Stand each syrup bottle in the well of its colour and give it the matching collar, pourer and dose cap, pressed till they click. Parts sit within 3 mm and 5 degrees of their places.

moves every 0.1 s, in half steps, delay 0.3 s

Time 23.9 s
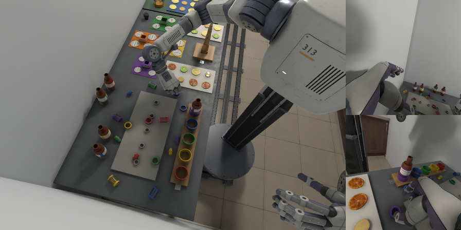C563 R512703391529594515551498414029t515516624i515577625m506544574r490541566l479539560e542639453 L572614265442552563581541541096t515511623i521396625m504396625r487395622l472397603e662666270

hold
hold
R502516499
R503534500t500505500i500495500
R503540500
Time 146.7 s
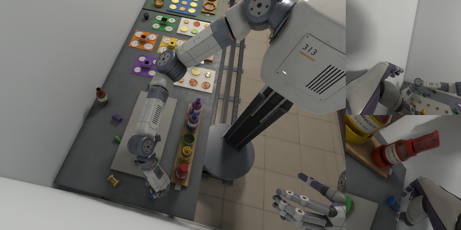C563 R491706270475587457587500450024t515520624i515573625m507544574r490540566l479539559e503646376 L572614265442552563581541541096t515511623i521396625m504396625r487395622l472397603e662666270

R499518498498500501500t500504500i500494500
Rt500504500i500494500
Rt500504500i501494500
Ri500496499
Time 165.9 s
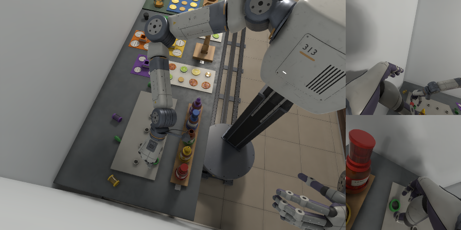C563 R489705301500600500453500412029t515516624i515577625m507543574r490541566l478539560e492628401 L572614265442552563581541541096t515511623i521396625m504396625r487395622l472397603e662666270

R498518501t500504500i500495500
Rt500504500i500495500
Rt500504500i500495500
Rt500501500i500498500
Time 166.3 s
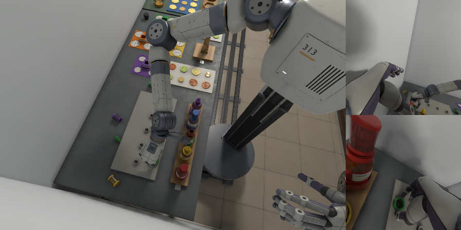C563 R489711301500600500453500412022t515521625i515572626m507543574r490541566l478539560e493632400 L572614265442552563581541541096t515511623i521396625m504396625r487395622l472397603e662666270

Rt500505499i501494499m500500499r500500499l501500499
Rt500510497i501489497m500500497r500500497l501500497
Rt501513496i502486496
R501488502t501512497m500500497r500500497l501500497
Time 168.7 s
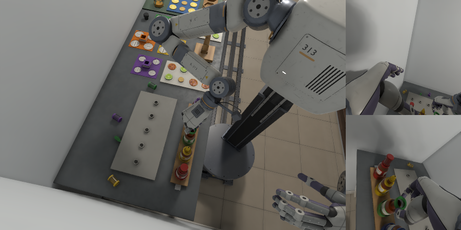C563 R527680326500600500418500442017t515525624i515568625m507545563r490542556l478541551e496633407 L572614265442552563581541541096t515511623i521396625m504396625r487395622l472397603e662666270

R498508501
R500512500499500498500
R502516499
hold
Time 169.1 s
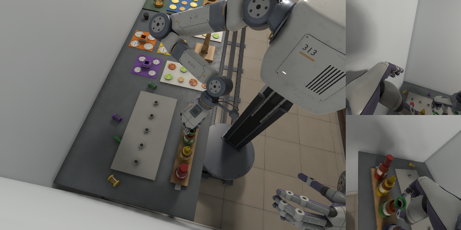C563 R526681326505600498419503442017t515525624i515568625m507545563r490542556l478541551e495631410 L572614265442552563581541541096t515511623i521396625m504396625r487395622l472397603e662666270

hold
hold
R500512500
R500526500
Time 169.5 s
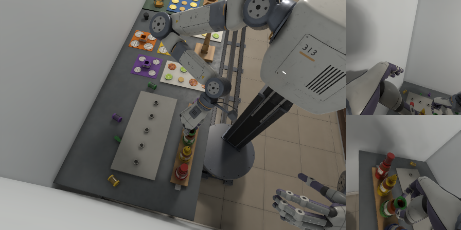C563 R526683326506600497419503442017t515525624i515568625m507545563r490542556l478541551e496631410 L572614265442552563581541541096t515511623i521396625m504396625r487395622l472397603e662666270

R500532500
R500526500t501509498i502489497r500501500
R500518500t500503499i500496499
R500510500t500499500i500501500r500499500
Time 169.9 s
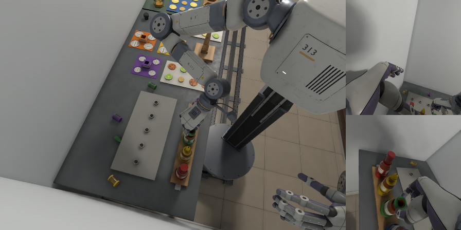C563 R526686326506600497419503442017t515525624i515568625m507545563r490542556l478541551e496632411 L572614265442552563581541541096t515511623i521396625m504396625r487395622l472397603e662666270

Rt500497500i500504500r500499500
R500502500t500496500i500505500
Rt500493500i500508500m500499505r500500503l500500503
Rt500496500i500505500m500498507r500499504l500499503
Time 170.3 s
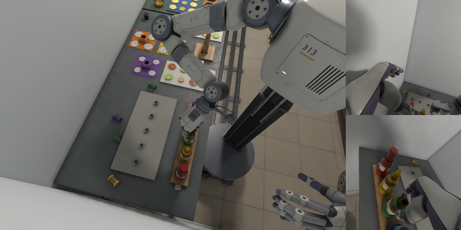C563 R526690326506600497419503442019t515523624i514569625m507545563r490542556l478541551e497634411 L572614265442552563581541541096t515511623i521396625m504396625r487395622l472397603e662666270

Rm499499509r500499507l501498506
R498486501l501499503
R494462500m500501504r500499504l500500503
R483452499501500502500t500511500i500489500m500501503r500500503l500499503
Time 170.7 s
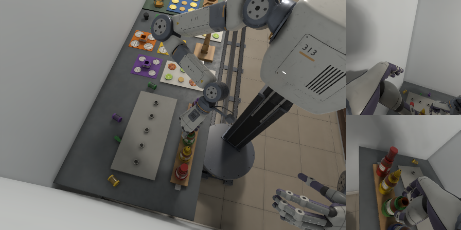C563 R526690326506600497419503442028t515517624i515576625m507543567r490541559l478541553e497634411 L572614265442552563581541541096t515511623i521396625m504396625r487395622l472397603e662666270

R469462498505500503500t501504500i501496500m500500501
R444480496514496507500t500503500i500496500m500500501e482468494
R416494491523490515500t500503500i500495500e480466486
R392506487534486521500t500503500i500495500
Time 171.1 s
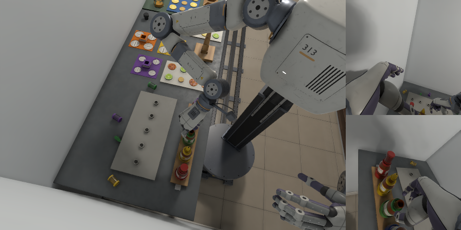C563 R525684326505600497419503442025t515519624i515574625m506544573r490540565l478540558e496631411 L572614265442552563581541541096t515511623i521396625m504396625r487395622l472397603e662666270

R380518487541484526500t500503500i500495500
R378526486542484527500t500499500i500498500
R376532488543484529500t500504499i500494498m500500499r500500499
R379538488543482529500t500503500i500499500m499500500r499500500
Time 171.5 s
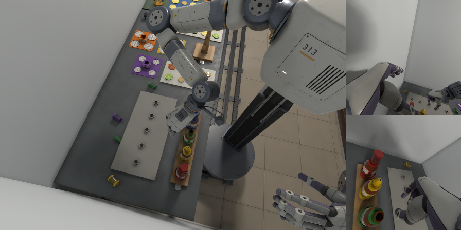C563 R509682325495599512422504438016t515525624i515567626m506543574r490541566l478539559e493625409 L572614265442552563581541541096t515511623i521396625m504396625r487395622l472397603e662666270

R380544489543482529500i500496499m500500499e493504446
R382552491543482529500t500506499i501493499m500500498r500500498l501501498e496508440
R383558490543482529500t500500501i500502500m500500501r501500500l501500500e501514436
R392560490539484527500r500500501e508520438
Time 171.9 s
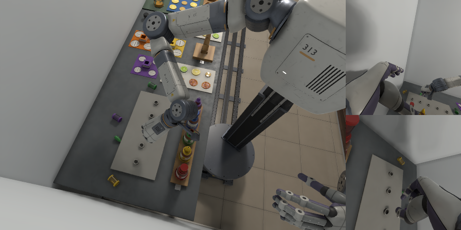C563 R483688323474588539428509431011t515528624i515563625m506543574r490540566l478539559e491626399 L572614265442552563581541541096t515511623i521396625m504396625r487395622l472397603e662666270

R406558491529486522500e510522444
R428552496519490516500t500499500l500500501
R456544504
R480532507503498503500
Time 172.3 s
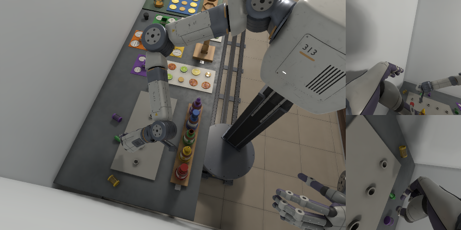C563 R458698321453566559434518427009t515529625i516563625m506543574r490540566l479539559e491628387 L572614265442552563581541541096t515511623i521396625m504396625r487395622l472397603e662666270

R493516504
R500506500
hold
hold
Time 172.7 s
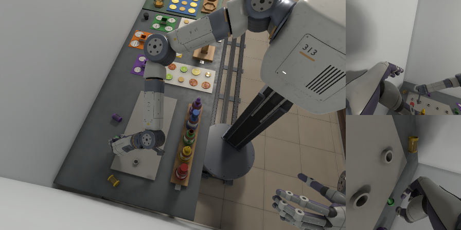C563 R447707322447557563435520427011t515528625i516565625m506543575r490540566l479539560e493631381 L572614265442552563581541541096t515511623i521396625m504396625r487395622l472397603e662666270

R500518506
R496534511t500506500i500497501
R498538513
R496528511t500506500i500495500
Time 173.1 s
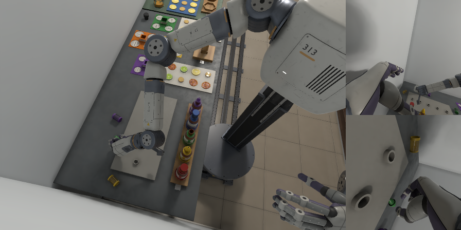C563 R447708321446557562435520426011t515528625i516565625m506543575r490540566l479539560e493632381 L572614265442552563581541541096t515511623i521396625m504396625r487395622l472397603e662666270

R500516506t500505500i501493500
R500506503t500501500i501493500
Rt501505498i501495498m500500499
Rt501514495i502487495m500500497r500500497l500501498
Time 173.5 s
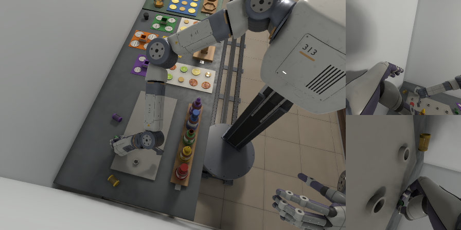C563 R446714324446557562435520426004t515534625i516561626m506543575r490540566l479539560e494635381 L572614265442552563581541541096t515511623i521396625m504396625r487395622l472397603e662666270

Rt502523491i503480491l501500497
Rt503523491i504479491m500500497r500500497l501500497
Rt504523491i504478490m500500497r500500497l501500497
R504488499499498498500m500500497r500500497
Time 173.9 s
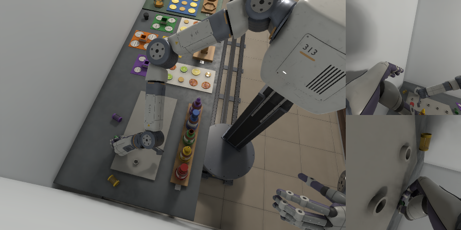C563 R446715324446557562435520426002t515535624i516559626m506544573r490541565l479539559e494635381 L572614265442552563581541541096t515511623i521396625m504396625r487395622l472397603e662666270

R511470498499498496500m500500497r500500497l500500498
R521444500497496487500t507522491i496479490m500500497r500500497l500500498e479462534
R540426500495492473500t509514495i494484493m500500497l500501498e473446552
R558422503492486457500t510511497i493486494m500500497r500501497l500501498e474438565
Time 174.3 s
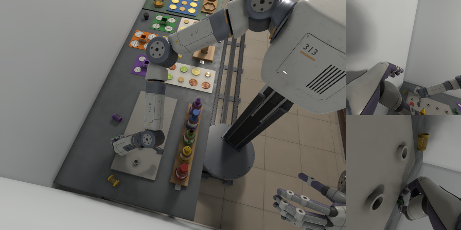C563 R447713324446557562436520426000t512537623i524557625m506544569r490540561l479539555e494634381 L572614265442552563581541541096t515511623i521396625m504396625r487395622l472397603e663666270

R565422505490480443500t511514496i495483493m500500497l500501498
R564424503488478434500t508519493i501483493r500501498
R567432501487478432500t503522491i503482493m500501498r500501499l500501499
R571436500487478432500t501524490i504480492r500501499
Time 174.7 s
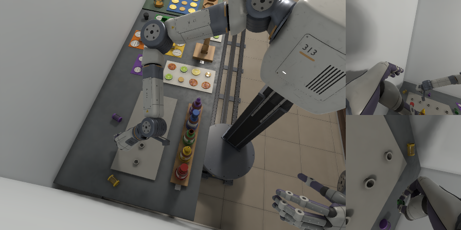C563 R456699324455570556447529421001t516535624i516558625m506544565r490541558l479540553e489625391 L572614265442552563581541541096t515511623i521396625m504396625r487395622l472397603e662666270

R575440502487478432500t500523491r500501499l500501499
R577446500487478432500t499522491i503479491r500501499
R579452500487478432500i499477489
R581458499487478432500
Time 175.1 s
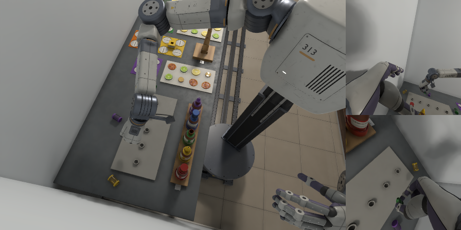C563 R471686325484588545477541412001t520536624i519559626m506545563r490542557l478541551e487615403 L572614265442552563581541541096t515511623i521396625m504396625r487395622l472397603e662666270

R582464498485478431500t507521491i498477489
R584470499485478431500t508522491i502478490
R584478499487478432500
R588488498487476432500
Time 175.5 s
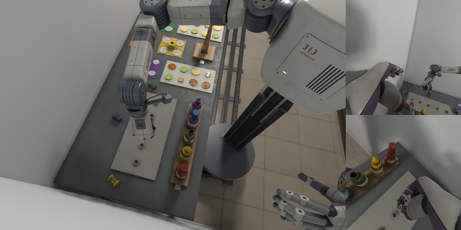C563 R489677325520591537510536407000t514536624i517559626m506545563r490543556l478542551e488612408 L572614265442552563581541541096t515511623i521396625m504396625r487395622l472397603e662666270

R591502498488476434500e506542474
R588510498490480443500t500523491i502480491e509542477
R582516498494486456500e510540481
R567522498497492471500t499519493i503483494
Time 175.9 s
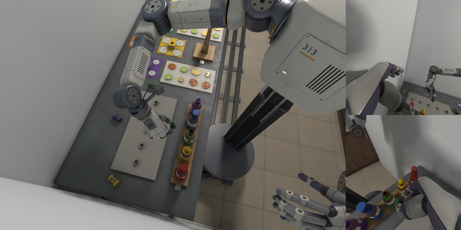C563 R507673325554576536538517409001t520536624i517558625m506545563r490543556l478542551e489617407 L572614265442552563581541541096t515511623i521396625m504396625r487395622l472397603e662666270

R543528500498496486500t498512496i502489497
R520524502t497510497i501491497r499501500
R506514500
hold
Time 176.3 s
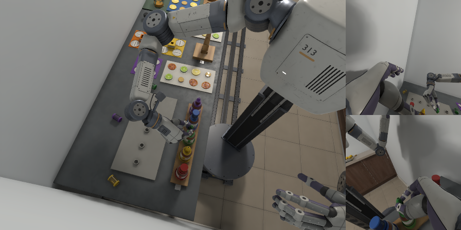C563 R523676325569560539549501413000t520536624i516559625m506545563r490543556l478542551e491625402 L572614265442552563581541541096t515511623i521396625m504396625r487395622l472397603e662666270

Rt500510497
hold
R500500500498500501500
R498502501492500499500
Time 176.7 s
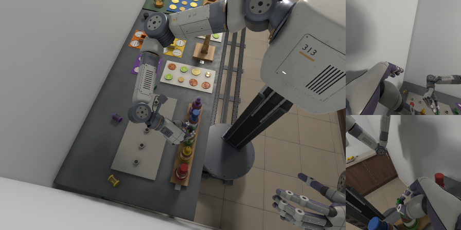C563 R525678325570560539549500413002t517535624i516559625m506545563r490543556l478542551e491627402 L572614265442552563581541541096t515511623i521396625m504396625r487395622l472397603e662666270

R495504504485500497500
R495506504487500498500
R498508501
R502512499
R502516499t499510497
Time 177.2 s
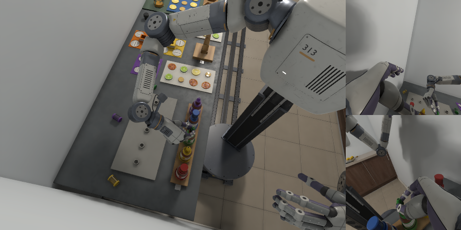C563 R524679325570562536549496413002t517535624i516559625m506545563r489543556l478542551e492627403 L572614265442552563581541541096t515511623i521396625m504396625r487395622l472397603e662666270

R500512500
hold
hold
hold
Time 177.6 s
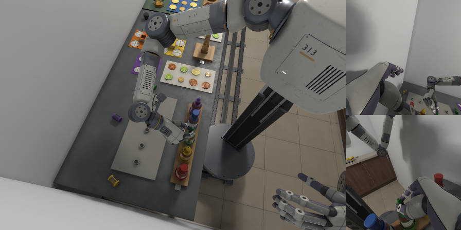C563 R524681325570562534549493413002t517535624i516559625m506545563r489543556l478542551e492629403 L572614265442552563581541541096t515511623i521396625m504396625r487395622l472397603e662666270

R502506499498500501500t500516494i503485494
R500514497t500520493i503481493
R499522498t501520492
R500524500
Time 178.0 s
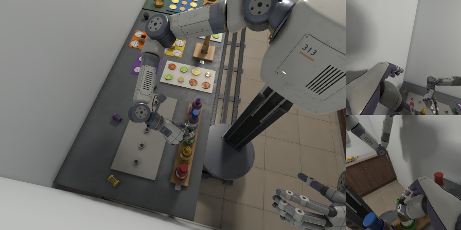C563 R524682325570562535549493413002t517535624i516559625m506545563r489543556l478542551e493629403 L572614265442552563581541541096t515511623i521396625m504396625r487395622l472397603e662666270

R501528502t499524490i504477490
R501530502t498527488i505474487
R501530502t500532485i506470484
Rt499535482i505467481
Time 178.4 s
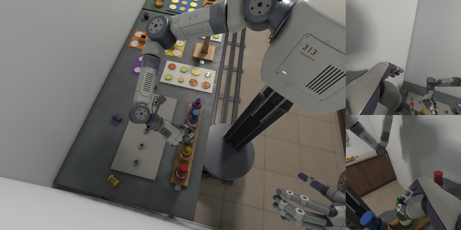C563 R524684325570562534549492413000t519536624i516558625m506545563r489543556l478542551e493630402 L572614265442552563581541541096t515511623i521396625m504396625r487395622l472397603e662666270

Rt500539479i506465479
R502528506t500540477i507464477
hold
hold
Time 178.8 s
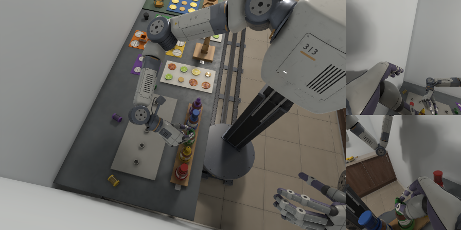C563 R524685324571562534549491413000t521536624i517556625m506545563r489543556l478542551e493631401 L573614265442552563581542541096t515511623i521396625m504396625r487395622l472397603e662666270

R502512506t499522492i503480491
R502500506t500499500i500499500
R501498504t501498500i501502500
R501496502t502496500i501504500
R494480500t500492500i500508500m500500502r500499502l500499501
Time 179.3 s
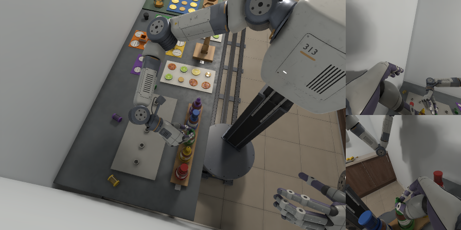C563 R524684324571562533549491413000t521536624i516556625m506545563r489543556l478542551e493631402 L573614265442552563581542541096t515511623i521396625m504396625r487395622l472397603e662666270

R485464495500502500500t497497500i499503500r500500503
R468466488498506501500t496489500i499513500m500499507r500498505l501498505e490480495
R452482478500510503500t496491500i499510500m500499504r500500504l501499504
R429496466499522508500t497492500m500498505r500498506l501498504
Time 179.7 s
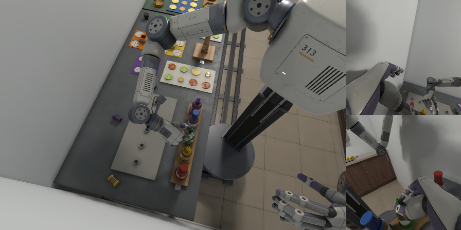C563 R524683325570562534549493413007t521531624i517561625m506545563r490543556l478542551e493630403 L572614265442552563581541541096t515511623i521396625m504396625r487395622l472397603e662666270

R410504456498536513500m500500505r500498503l501499504
R396508452495548515500m500500505r500498504l501500504
R396516452496552517500t499500500r500500502
R395522451494554518500e498496501
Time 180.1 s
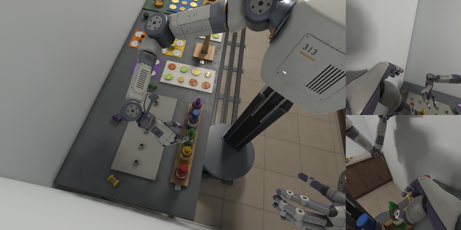C563 R515678320571564528542493409023t517521625i516573625m506543569r490542562l478539556e491627401 L572614265442552563581541541096t515511623i521396625m504396625r487395622l472397603e662666270

R393528449496556520500
R395532451496554520500
R396536449496554520500
R400540451494556518500
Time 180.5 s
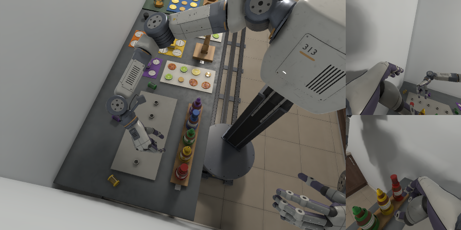C563 R493681309569573501509493401024t515520624i516574625m506543574r490540566l479539559e491626401 L572614265442552563581541541096t515511623i521396625m504396625r487395622l472397603e662666270

R403546451494556518500e505518475
R406550452496554520500
R407552450496552520500
R418552454497542515500
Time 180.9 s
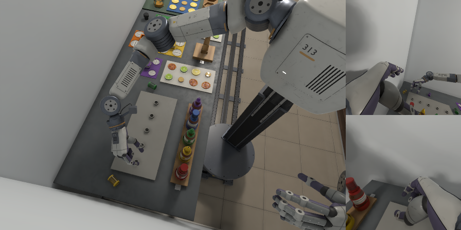C563 R472688298554580475472489404024t515520624i516574625m506543574r490540566l479539559e492629398 L572614265442552563581541541096t515511623i521396625m504396625r487395622l472397603e662666270

R432548461498530510500
R454542471498516507500
R476538481498508504500
R492524491
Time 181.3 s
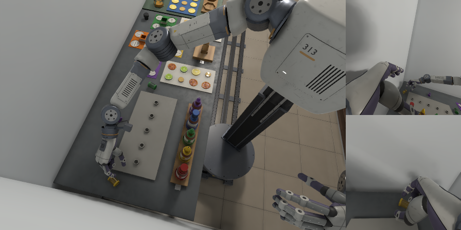C563 R453699287533584458444482419024t515520624i516574625m506543574r490540566l479539559e494634389 L572614265442552563581541541096t515511623i521396625m504396625r487395622l472397603e663666270

R499510496
hold
hold
hold
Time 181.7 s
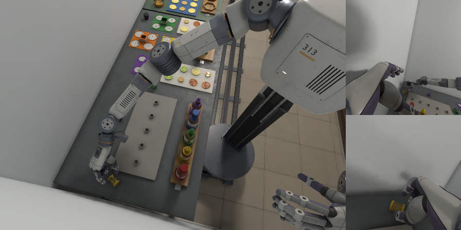C563 R446706283528585454438479424024t515520624i516574625m506543574r490540566l479539559e497639378 L572614264442552563581541541096t515511623i521396625m504396625r487395622l472397603e662666270

R502518496
R503534492t500505500i500496500
R504538489
R501528492t500505500
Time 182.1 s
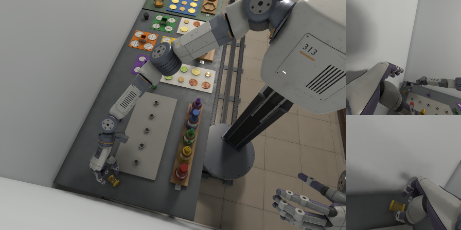C563 R446706283527585454438479424024t515520624i516574625m506543574r490540566l479539559e497639378 L572614265442552563581541541096t515511623i521396625m504396625r487395622l472397603e662666270

R500516494t500505500i500496500
Ri499496500
Rt499504500
R498500501t500505500i500496500
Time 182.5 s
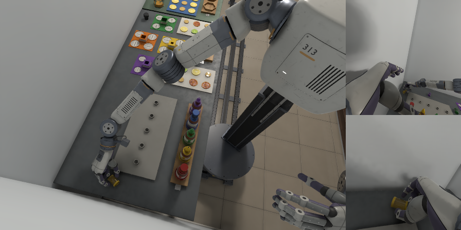C563 R446712281527585454438479424017t515525624i516570625m506543574r490540566l479539559e501642371 L572614265442552563581541541096t515511623i521396625m504396625r487395622l472397603e662666270

Rt500503499
Rt501508498i501491498m500500498r500500498l500500498
Rt501513496i502486496m500500497r500500497
R501486502m500500497l501500497
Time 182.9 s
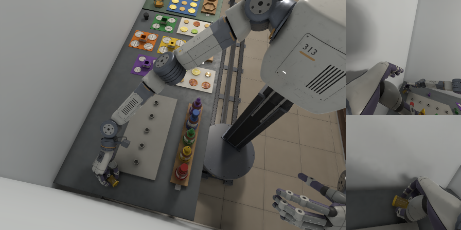C563 R446713281527585454438479424012t515528625i515568625m506543574r490540566l479539559e501642370 L572614265442552563581541541096t515511623i521396625m504396625r487395622l472397603e662666270

R505460503501498502500t501515496i502486496m500500497r500500497
R521440509499492511500m500500497r500500497l501501498e468472583
R541430515495482522500m500500497l500500498
R559432520492472533500m500500497r500500497l500500498
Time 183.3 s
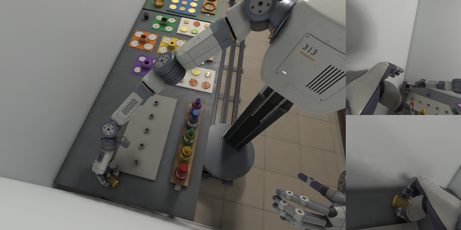C563 R446712280527585454438479424011t515529624i515566625m506543571r490540563l479539557e501642371 L572614264442552563581541541096t515511623i521396625m504396625r487395622l472397603e663666270

R565432521490462543500
R568434521489458552500m500500497r500501497l500501498
R568438521487456553500
R569444522487456553500
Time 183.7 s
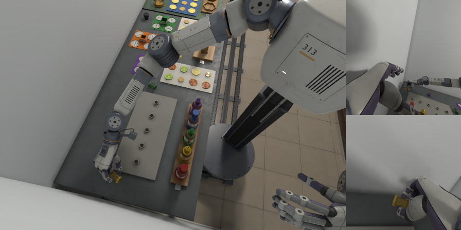C563 R453699283520587455450469419010t515530624i515566625m506543567r490540560l479540555e495637389 L572614265442552563581541541096t515511623i521396625m504396625r487395622l472397603e662666270

R570448524489456552500t502514496m500501498r500501498l500501498
R575450526489456552500e516496555
R575454526487456553500e515496551
R577458526487454553500m500501499r500501499
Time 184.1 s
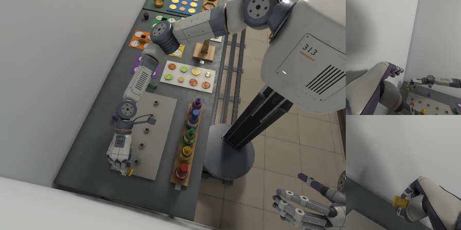C563 R466687288501587451491451413010t515530624i515566625m506543565r490541558l478541553e497636404 L572614265442552563581541541096t515511623i521396625m504396625r487395622l472397603e662666270

R579464527489456552500
R577468529489456552500
R580472529489456552500
R581476530489456552500
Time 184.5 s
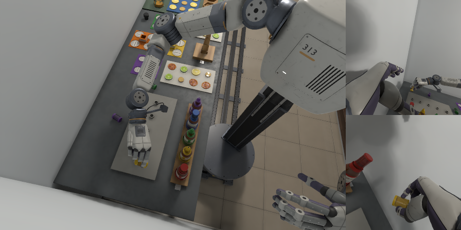C563 R481677293486580441537449422011t516530624i515566625m506545563r490542556l478541551e500635416 L572614265442552563581541541096t515511623i521396625m504396625r487395622l472397603e662666270

R583482532489456552500e510482533
R581490530489458552500e508480530
R584500531489458552500e508484528
R581508530490462543500e508488525
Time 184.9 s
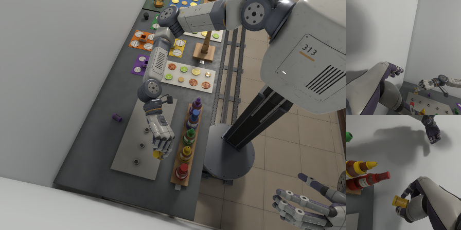C563 R497670299478568430574465443011t516530624i515566625m506545562r490542556l478541551e503634424 L572614265442552563581541541096t515511623i521396625m504396625r487395622l472397603e662666270

R577512529493470532500
R561518522496482520500
R537524513498492510500
R515522505
